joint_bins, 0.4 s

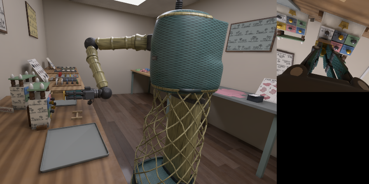R joints 88 35 39 121 -26 99 132, 704 -164 126, 100 -4 -1, 4 100 0, 14. Torso joints 804. Base. Camera 719 800 394, -45 -86 -25, -89 45 6

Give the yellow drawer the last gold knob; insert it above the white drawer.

129 128 129 123 130 123 129 0 128 128 128 128
